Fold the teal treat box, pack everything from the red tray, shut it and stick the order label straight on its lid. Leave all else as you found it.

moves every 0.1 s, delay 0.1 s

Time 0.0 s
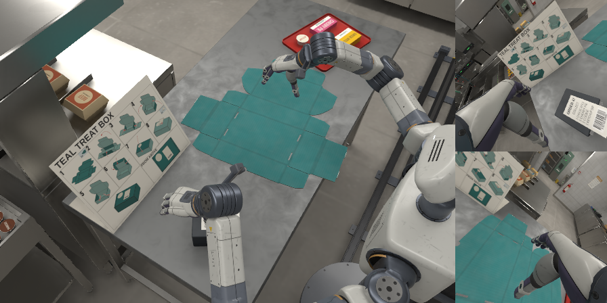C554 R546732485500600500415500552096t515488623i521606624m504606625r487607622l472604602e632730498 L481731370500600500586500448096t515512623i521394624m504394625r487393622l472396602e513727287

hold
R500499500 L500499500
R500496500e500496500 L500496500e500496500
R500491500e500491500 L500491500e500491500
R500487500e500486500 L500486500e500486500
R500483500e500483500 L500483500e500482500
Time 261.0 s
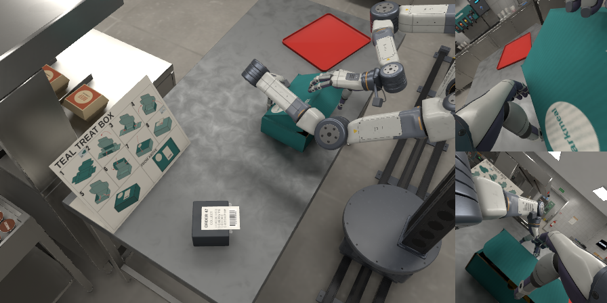C554 R586744485464592512413462531096t515487623i521606624m504607625r487607622l472604602e641716553 L548774510511599492447499415086t515504625i520402626m504402625r488402622l472402605e583733439

R488503508494499485500
R487509509495500488500
R491513506e502502502
R497514502500500501500e502503501
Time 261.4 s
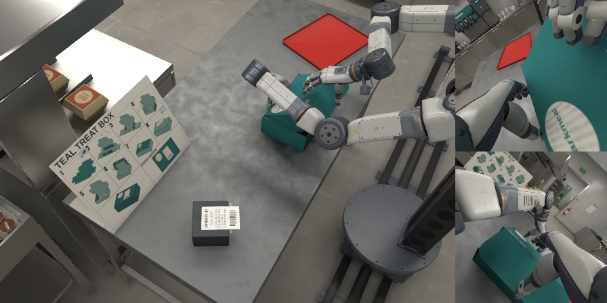C554 R582746488484599505407484532096t515487623i521606624m504607625r487607622l472604602e642717555 L548774511511599492447499415086t515504625i520402626m504402625r488402622l472402605e583733439

R501515500502500506500 Lt500501500
R502516499503500508500
R501513500503500507500
R500507500t501502500 Li501499500
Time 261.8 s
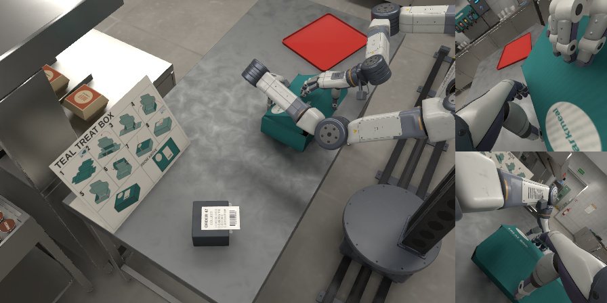C554 R581752488479598507408478532096t515486622i521606624m504607625r487607622l472604602e643719555 L548774510511599492447499415087t515504625i520402626m504402625r488402622l472402605e583733439

Rt501502501
Rt500503501
R500501500500500501500
R500504501501500503500t500503501
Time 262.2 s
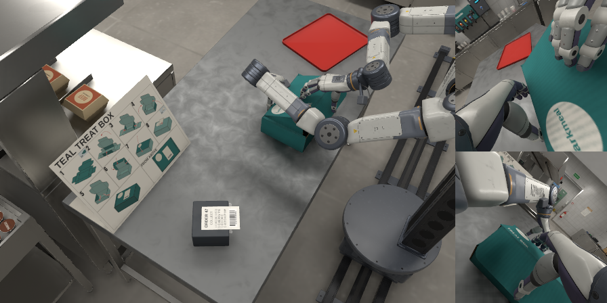C554 R581754488476597508408475531096t515487622i521606624m504607625r487607622l472604602e643720555 L548774510511599492447499415087t515505625i520402626m504402625r488402622l472402605e583733439

R499507502503500506500 Li502500500
R496506504503500508500t500503501
R493502505503500508500t500504501 Li502500499
R491498507502500505500
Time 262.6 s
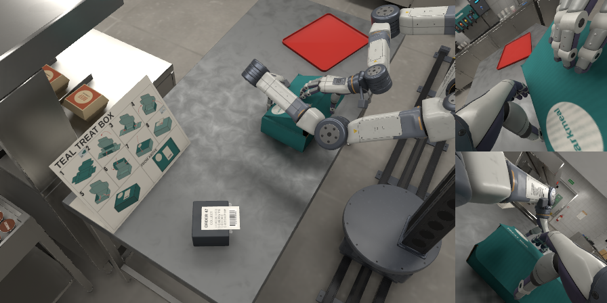C554 R580755489469595510410468530096t515487622i521606624m504607625r487607622l472604602e644721556 L548774510511599492447499415087t515505625i521402626m504402625r488402622l472402605e583733439

R491495506501500503500
R494496504t500504501
Rt499503500
Rt499502500 Li501499501
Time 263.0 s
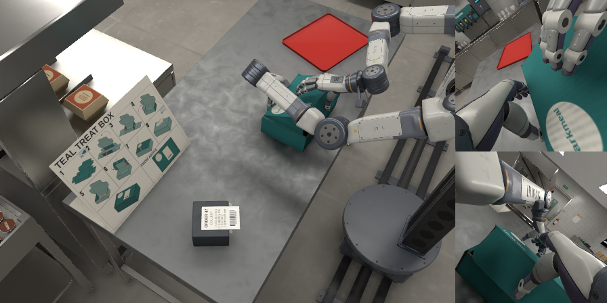C554 R577754491465593512412463530096t516486622i521606624m504607625r487607622l472604602e644721557 L548774511511599491448499415087t515505625i521402625m504402625r488402622l472402605e583733439

Rt498500500
Rt498498499
hold
Li501500500
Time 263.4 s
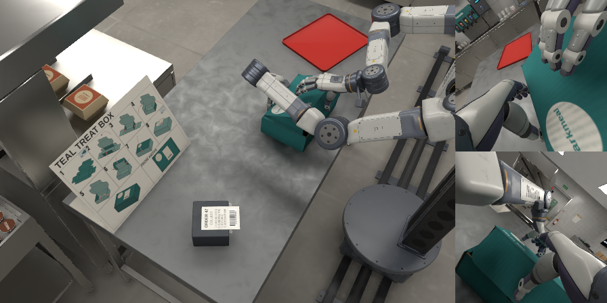C554 R577754491464593512412462530096t515484620i521606624m504607625r487607622l472604602e644721557 L548774510511599492448499415088t515505625i521402626m504402625r488402622l472402605e583733439

hold
Rt498501501
R500500501
R497498503
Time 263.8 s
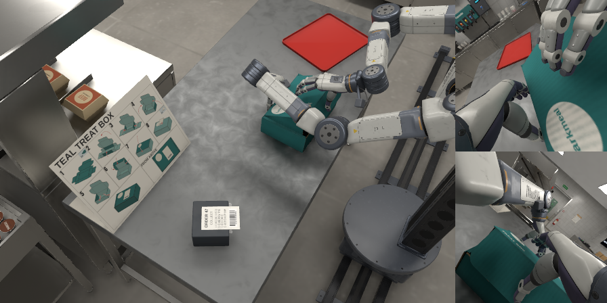C554 R577754491464593512412462530096t515482619i521606624m504607625r487607622l472604602e644721557 L548774511511599492448499415087t515505625i521402626m504402625r488402622l472402605e583733439

R494496505501500501500
R492498506501501502500t497503501
R492501507 Li501500499
hold
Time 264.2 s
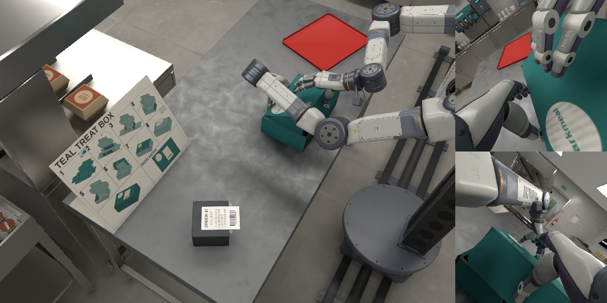C554 R575753493463592513413461531096t515479618i521606624m504607625r487607622l472604602e644720557 L548774510511599492448499415087t515505625i521402626m504402625r488402622l472402605e583733439

R498500503
R499500502e499496501
hold
hold
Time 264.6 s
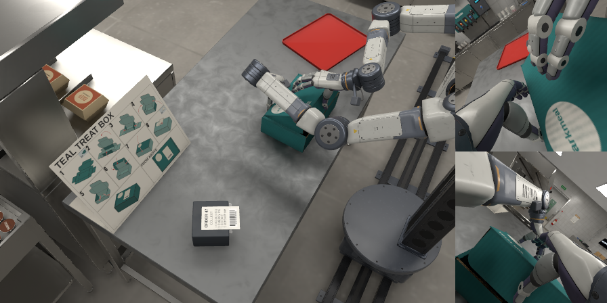C554 R574753494463592513413461531096t515479618i521606624m504607625r487607622l472604602e644720558 L548774510511599492448499415087t515505625i521402625m504402625r488402622l472402605e583733439

Rt497505502 Li502500501
R499500501501499501500
R498500501501499504500
R498501501502500505500
R499503501502500506500t497505502
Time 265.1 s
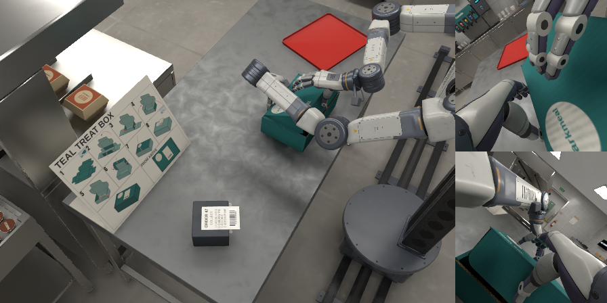C554 R573753494460591513414458530096t514479618i521606624m504607625r487607622l472604602e644719558 L548774511511599492448499415088t515505625i521402625m504402625r488402622l472402605e583733439

R499506501502500505500
R500509501
R500512500501500500500
R501513500500500499500t499504502
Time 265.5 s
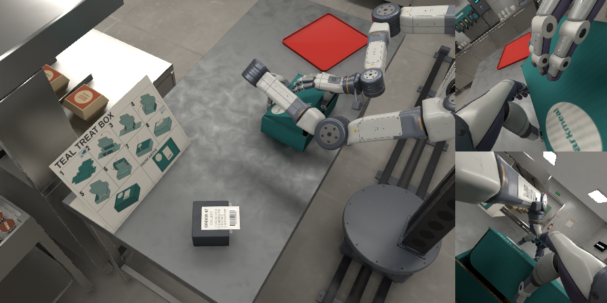C554 R574755493456589515417454530096t513479618i521606624m504607625r487607622l472604602e645721557 L548774511511599492448499415087t515505625i521402625m504402625r488402622l472402605e583733439

R501512500500500498500
R500512500499500498500
R500509500t499504502
hold
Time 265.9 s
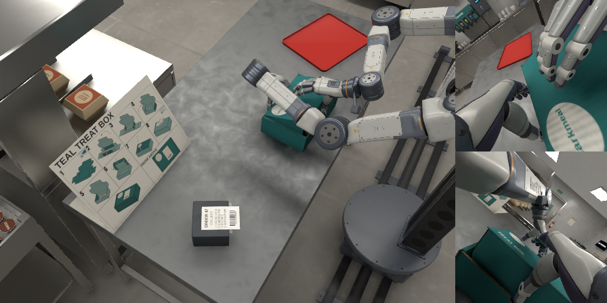C554 R574760493459590514415456530096t513479618i521606624m504607625r487607622l472604602e645723557 L548774511511599492448499415087t515505625i521402625m504402625r488402622l472402605e583733439

hold
Rt500504501
hold
Rt500505502
R499501501500500499500
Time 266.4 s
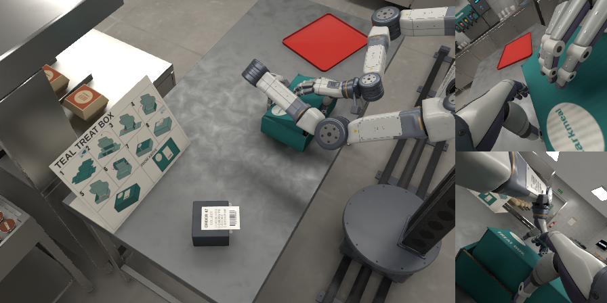C554 R575760493459590514415456530096t513479618i521606624m504607625r487607622l472604602e646724557 L548774511511599492448499415087t515505625i521402626m504402625r488402622l472402605e583733439

R503501498499500496500t500506503e498496500
R507500495497499492500
R510500493496499489500
R511501493496500488500t501503502
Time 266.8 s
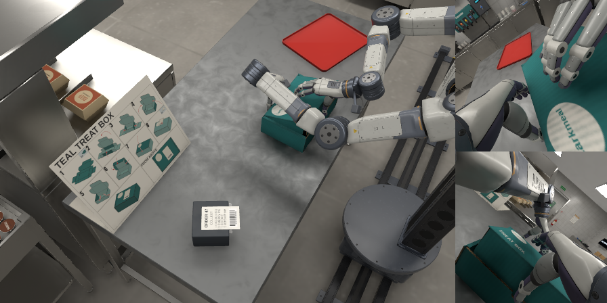C554 R576760492464592512413462531096t514483620i521606624m504607625r487607622l472604602e645723557 L548774511511599492448499415088t515505625i522402626m504402625r488402622l472402605e583733439

R509504494495500487500t501503502
R506509495495500487500t501503502
R504511497496500488500
R503512497497500490500i500499501 Li500501500
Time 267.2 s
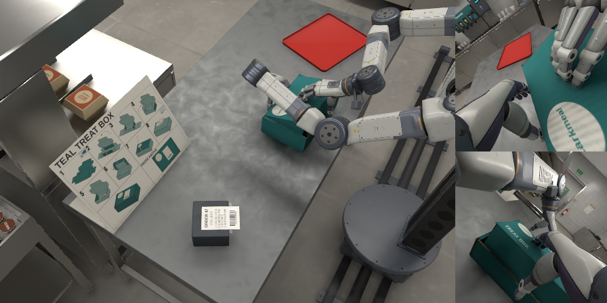C554 R580762489481598506407480532096t515487623i521607623m504607625r487607622l472604602e645724555 L548774510511599492447499415088t515505625i522402626m504402625r488402622l472402605e583733439

R502512498497500492500
R501510499497500494500m500498501e500501500
R501506500498500496500m500497501 Li499500500
R500503500m500496501
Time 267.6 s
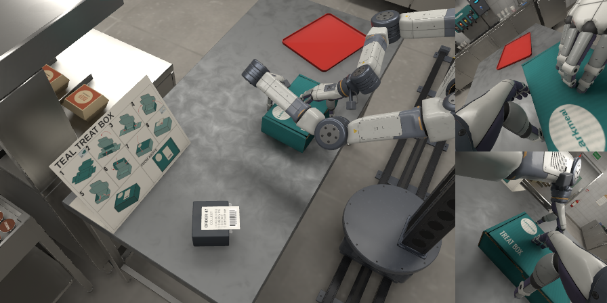C554 R582767488493600502406493533096t515488623i521606624m504609625r487607622l472604602e645725554 L548774510511599492447499415087t515505625i522403626m504402625r488402622l472402605e583733439

Rm500495501
hold
Rm500494501
hold
R500500500t500510501i500495501m500489501r500494500l500496502 L500499500t500495500i500505500m500506500r500505500l500505502
R500494500t500516501i500488501m500485500r500488500l500491505 L499492501t500489500i500511500m500512500r500511500l500510504
R500487501t500515501i500486501m500487501r500489500 L498482501t500489500i500511500m500512500r500511500
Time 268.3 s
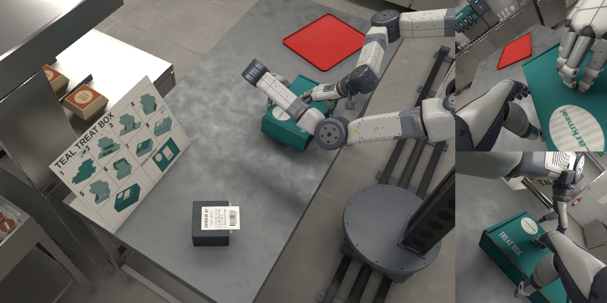C554 R582767488494600502406494533096t515490624i521604625m504607625r488605622l472603603e645725554 L548774510511599492447499415085t515503625i521404626m504404625r488403622l472403606e583733439

R501478502500499500500t500512500i500489500m500488500r500489500l500494503 L497471499500499500500t500490500i500511500m500512500r500511500l500513502
R502474505500497499500t500512500i500489500m500488500r500489500l500492503 L496465496500498500500t500490500i500511500m500512500r500511500l500512500
R505478513500493499500t500513500i500489500m500488500r500489500l500491502 L494467486500496500500t500490500i500511500m500512500r500512500l500510499
R508485523500489499500t500512500i500489500m500488500r500489500l500489501e515488531 L491474475500494501500t500491500i500512500m499512500r500512500l500509499
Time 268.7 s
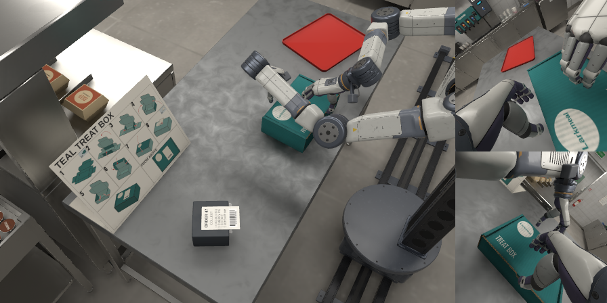C554 R582759489495600502405495531063t515509624i521587626m504588625r488589622l472593608e644722556 L547763510511599492448499414055t515490625i521419626m504420626r488418622l472419610e581730438

R513491536500482499500t500510500i500488500m500488500r500488500l500488500e529488545 L488478460501491501500t500491500i500513500m499511500r500512500l500511500
R517493547500477499500t500498500i500499500m500499500r500492500e542487554 L485479448501488501500t500490500i500506500m500506500r500506500l500506500
R521494554500473498500t501510498i500494499m500497499r500492500l500492500e553485557 L484479440501486501500t500496500m500501500r500505500l500504500
R522493558500471498500t500502500i500495500m500495500e560482554 L484478438501485501500t501489497i500508498m500505498
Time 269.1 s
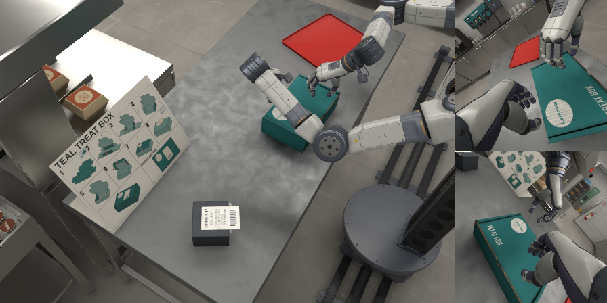C554 R587754503496600501400496508039t515520625i521574626m504575625r488575622l472578609e655717573 L542753494510599494460499408029t515478625i521433626m504434626r488432622l472431609e580731424

R522492560500470498500t500503500m500495500l500496500e562480546 L485479442501486501500t500495500i500503500m500502500
R522492559500471498500m500496500e559480536 L487482451501488501500t501490497i500505498m500503499
R519493553499474499500t501514497i500493498m500497499e550483525 L490488464500492501500t500500501i500498501m500499501
R515494544499478499500t500499500i500499500m500500501 L493492477500495500500
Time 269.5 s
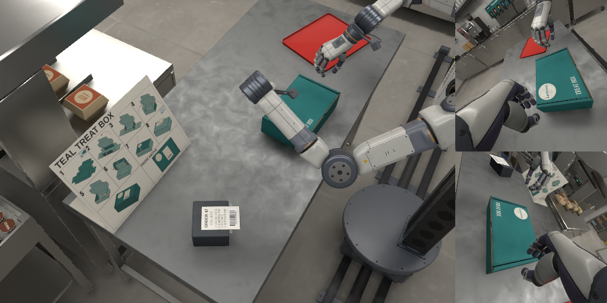C554 R596751528499600501406499466032t515523624i521570626m504571625r488571622l472572609e680709593 L537744470509600498479500402017t515469624i521438625m504436625r488435622l472432609e582730404

R510496533500484499500t500498500i500502500m500500501 L496497489
R507498522500489499500 L498499496500499500500
R504500510500494499500t500498501 Lt500501500
L500500500
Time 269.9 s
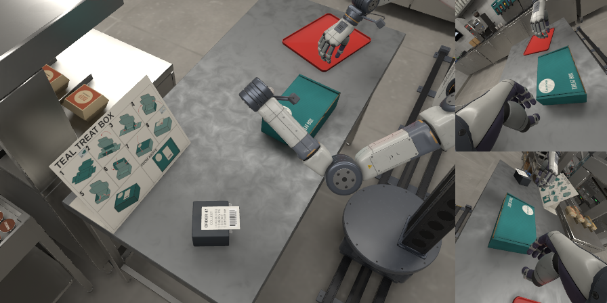C554 R601749542499600500417499444030t515525624i521569625m504570626r488571622l472572609e691705598 L535742464509600499484500401020t515470624i521436626m504436625r488435622l472432609e582729399

R500500500
hold
L500501500500499501500
L499502494501494504500
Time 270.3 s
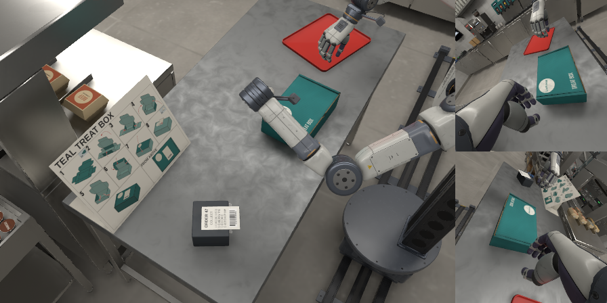C554 R601749543500600500419500442031t515524625i521570625m504570626r488571622l472572609e691705598 L535742464509600499484500401020t515471624i521436626m504436626r488435622l472432609e582729399

L499504486502488507500
L498507475504479509500
L497510466505471509500
L496513457505464508500
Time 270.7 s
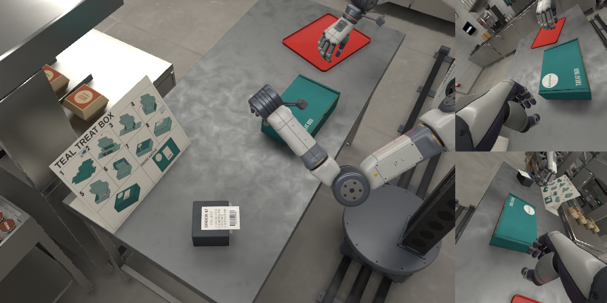C554 R601749543500600500419500442031t515524625i521570625m504570626r488571622l472572609e691705598 L534744459500600502502502400020t515471624i521436626m504436626r488435622l472432609e588733390

L495515451505459508500e548512449
L494516449504459510500e551516459
L494517449504462512500e552522473
L495518449508469518500e564535485
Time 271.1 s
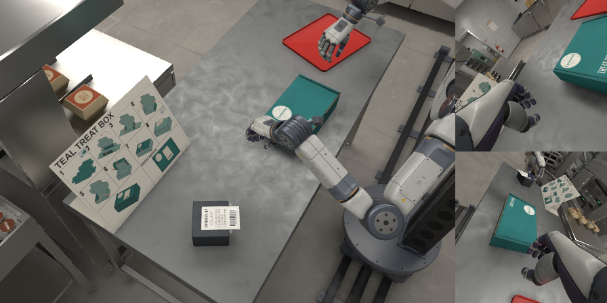C554 R601749543500600500419500442031t515524625i521570625m504570626r488571622l472572609e691705598 L532749439484599504554512416020t515471624i521436626m504436626r488435622l472432609e608738369

L496518450511477524500e575542499
L498516457512487524500
L499513466512494522500e559528511
L499513472513498521500e548522513
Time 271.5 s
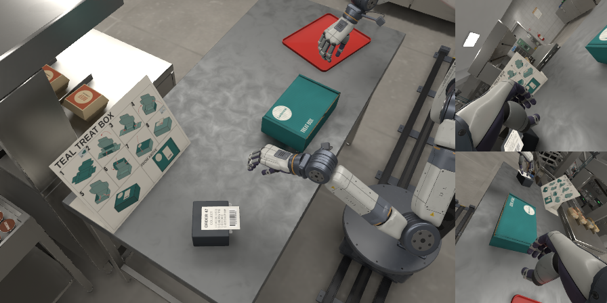C554 R601749543500600500419500442031t515524625i521570625m504570626r488571622l472572609e691705598 L529755420454588509570543443020t515471624i521436626m504436626r488435622l472432609e636753367

L499513475514499521500e539508502
L498511478513499518500e527491486
L498510480510497512500e515487484
L498509481509496509500e511502502
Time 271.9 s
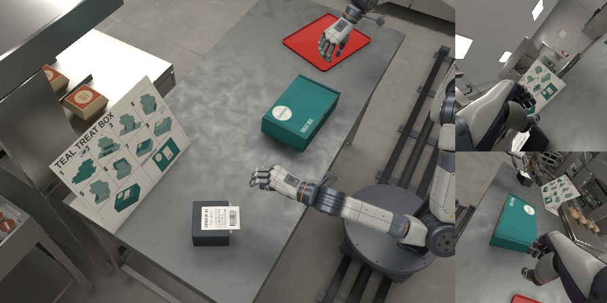C554 R601749543500600500419500442031t515524625i521570625m504570626r488571622l472572609e691705598 L528758410430568522554571455020t515471624i521436626m504436626r488435622l472432609e652756367

L497508483509496508500e511524530
L497507485510496509500e508535549
L498506487510497509500e504532551
L499507486509497509500e499525548
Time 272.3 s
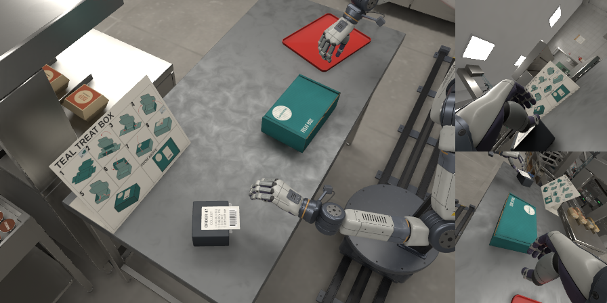C554 R601749543500600500418500442031t515524625i521570625m504570626r488571622l472572609e691705598 L527761402421555526546583468020t515471624i521436626m504436626r488435622l472432609e656762376

L498508481511492510500e497521549
L497511473515485510500e496519556
L497511474511477505500
L497508483502472496500
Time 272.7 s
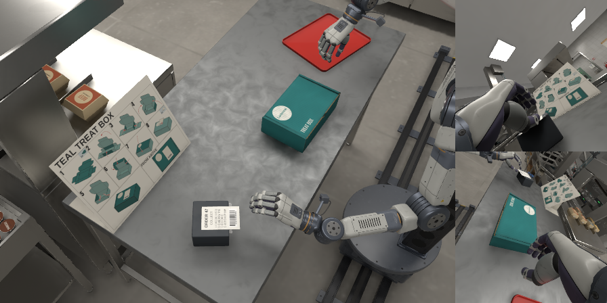C554 R601749543500600500419500442031t515524625i521570625m504570626r488571622l472572609e691705598 L526764393411538524536592488020t515471624i521436626m504436626r488435622l472432609e655772397

L498502492498478493500
L500499496498489496500
hold
hold
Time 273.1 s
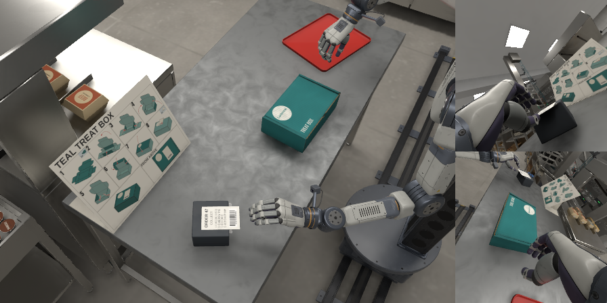C554 R601749543500600500419500442031t515524625i521570625m504570626r488571622l472572609e691705598 L525766388409542498542591501020t515471624i521436626m504436626r488435622l472432609e657774407

L499500501
L494503501
L488507500
L482510500
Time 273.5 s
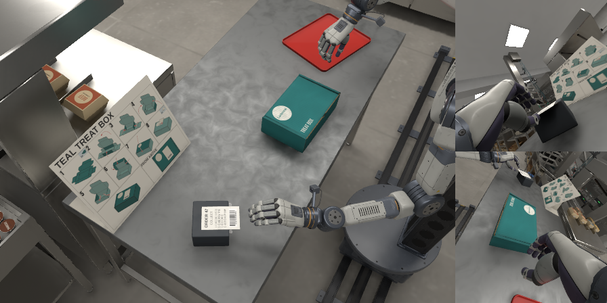C554 R601749543500600500419500442031t515524625i521570625m504570626r488571622l472572609e691705598 L524766388410543498543590501020t515471624i521436626m504436626r488435622l472432609e656774408

L479511500
L479508500500500501500
L480505499e479499504
L483502499e483498499
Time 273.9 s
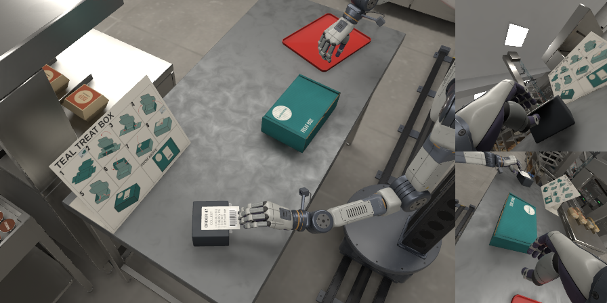C554 R601749543500600500419500442031t515524625i521570625m504570626r488571622l472572609e691705598 L516770387409542498542591501020t515471624i521436626m504436626r488435622l472432609e647775412

L486500500
L492499500
hold
hold
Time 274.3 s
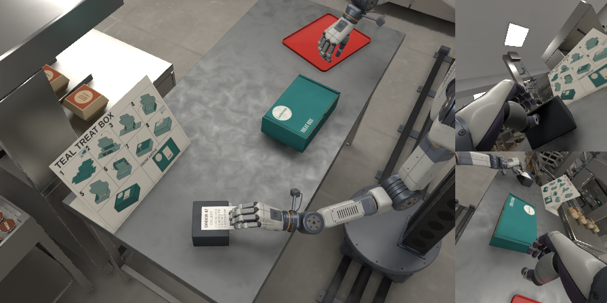C554 R601749543500600500419500442031t515524625i521570625m504570626r488571622l472572609e691705598 L510771387409542498542591501020t515471624i521436626m504436626r488435622l472432609e641774412

hold
Lt500495500i500506500m500506500r500506500l500505500
hold
Lt500495500i500507500m500506500r500506499l501505500
Lt500496500i500507500m500506500r500506499l501505500
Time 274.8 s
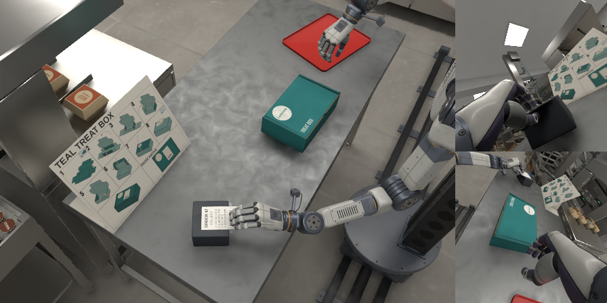C554 R601749543500600500419500442031t515524625i521570625m504570626r488571622l472572609e691705598 L510771387409542498542591501011t515467624i521441626m504441626r488440622l472437609e641774412

Lt500496500i500507500m500506500r500505500l500505500
Lt500496500i500506499m500506499r500504500l500505500
Lt500495500i500502499m500501499r500505500l500505500
Lt500495500l500505500
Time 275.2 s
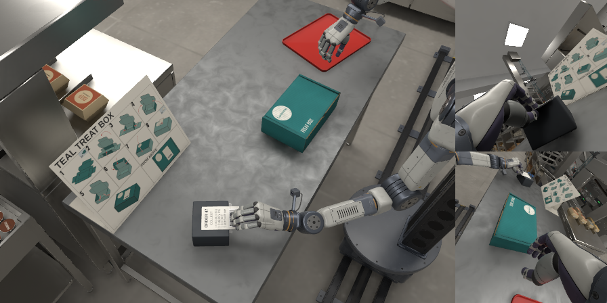C554 R601749543500600500419500442031t515524625i521570625m504570626r488571622l472572609e691705598 L511770387409542498542591501001t515463625i521446626m504446626r488446622l472443609e641774412

Lt500498499i499502499m500501499r500504500l500505500
Lt500494498i499508498m501504499r500501499l500506500
Lt501488495i499511496m501506498r500502499
Lt502483493i499513495m501506497r500503499
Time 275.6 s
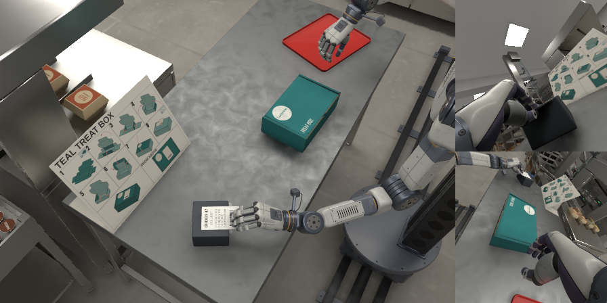C554 R601749543500600500419500442031t515524625i521570625m504570626r488571622l472572609e691705598 L511770387409542498541591501000t515461624i521447626m504446625r487448622l472450609e641774412

Lr500502499
Lt501486494r501503499
L501500500t501486495
L502496500500499499500
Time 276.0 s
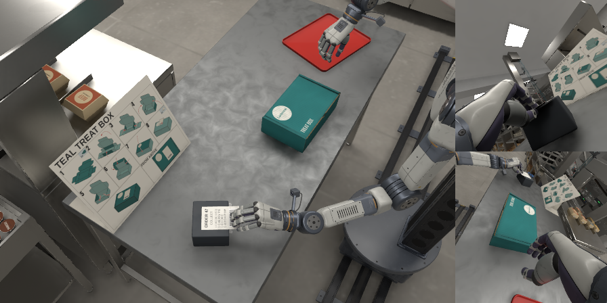C554 R601749543500600500419500442031t515524625i521570625m504570626r488571622l472572609e691705598 L510770387409541498541591501000t515459624i521447626m505447625r488449622l472451609e641774412

L504491500
L506487500
R501499500 L509484500
L510481500
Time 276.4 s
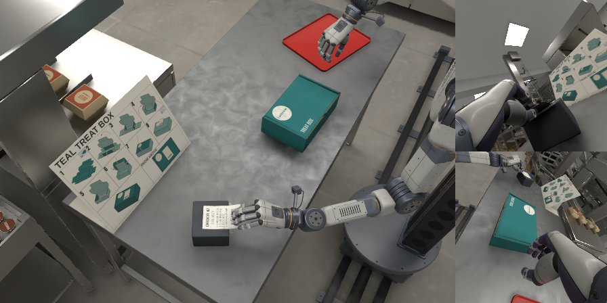C554 R601750543500600500419500442031t515524625i521570625m504570626r488571622l472572609e691705598 L512766387409542497542591501000t515459624i521449626m505448625r488450621l472451609e643774409

L510480500
L511479500
L510472499
L507462499e508474433
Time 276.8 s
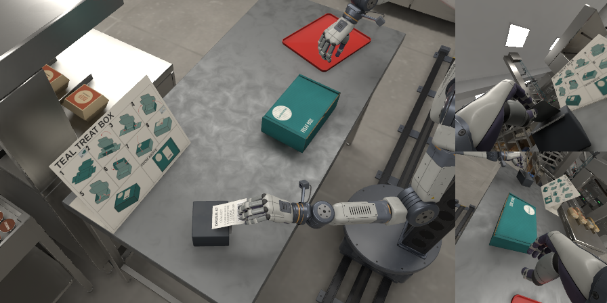C554 R601749543500600500419500442031t515524625i521570625m504570626r488571622l472572609e691705598 L516758387409542497542591501000t515459624i521449626m505448625r488451621l472451609e650772399

L506458503e502466429
L506463509500502500500e498467443
L509473518500503500500e499476464
L513483528500504500500e503486481
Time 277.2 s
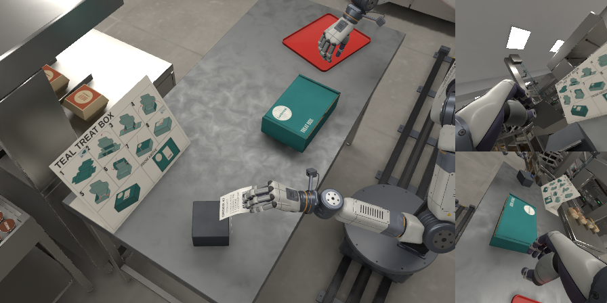C554 R601749543500600500419500442031t515524625i521570625m504570626r488571622l472572609e691705598 L519742389409542498542591501000t515459624i521449626m505448625r488451621l472451609e652760373

L520493540500506500500e507496494
L525498549500508500500e510502502
L529501555500510500500e511505506
L529501556500510500500e510506508
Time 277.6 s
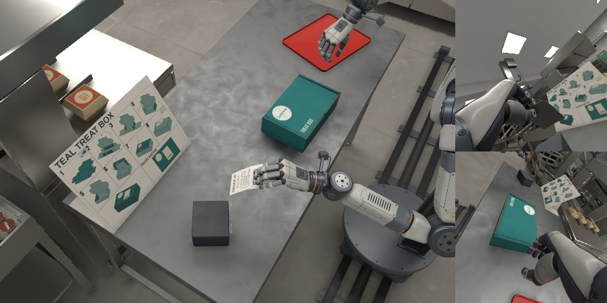C554 R601749543500600500419500442031t515524625i521570625m504570626r488571622l472572609e691705598 L528739408410542507542591497000t515459624i521449626m505448625r488451621l472451609e654757368

L529502557500510500500t503486494i499510496m500504499e507507509
L529502557500510500500e505507510
L529502557500510500500e502508511
L529501558500510500500e500508513
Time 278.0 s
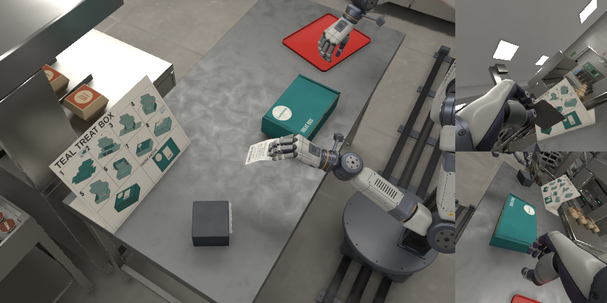C554 R601749543500600500419500442031t515524625i521570625m504570626r488571622l472572609e691705598 L540740433411542519541591491000t515459623i521448626m505448625r488451621l472451609e658760372

L529502557500510500500e498509514
L529502556500510500500e497510516
L529502557500510500500e496511518
L528501557500510500500e494511521
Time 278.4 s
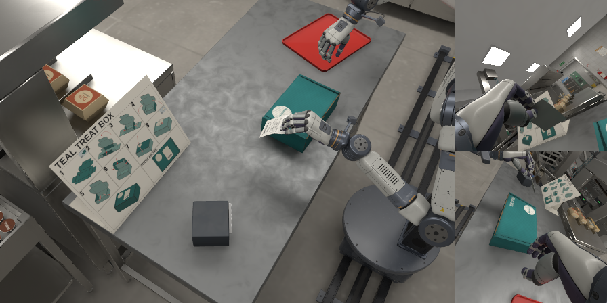C554 R601749543500600500419500442031t515524625i521570625m504570626r488571622l472572609e691705598 L552741457415542531540591485000t516459623i521448626m504448625r488451621l472451609e657764379

L529502557500511499500e494511523
L529502557500511499500
L528502554501510500500
L525502550501509500500e496510527
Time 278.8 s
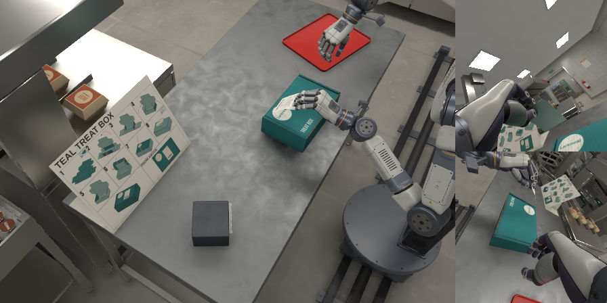C554 R601749543500600500419500442031t515524625i521570625m504570626r488571622l472572609e691705598 L564741482420543543537590479000t516459623i521448626m504448625r488451621l472451609e654769389

L521502541500507500500e496508523
L514501529500505500500e496505516
L508501517500504500500e497502509
hold
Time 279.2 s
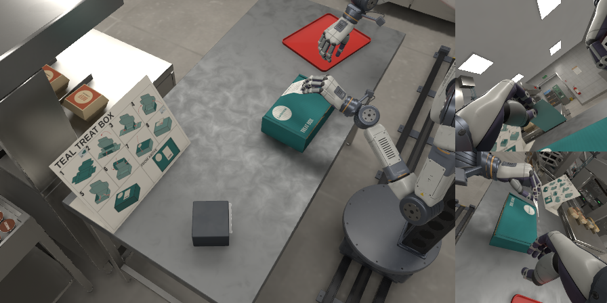C554 R601749543500600500419500442031t515524625i521570625m504570626r488571622l472572609e691705598 L572742498424542550535591477000t516459623i521448626m504448625r488451621l472451609e653772399

L501500501
hold
hold
L501509499
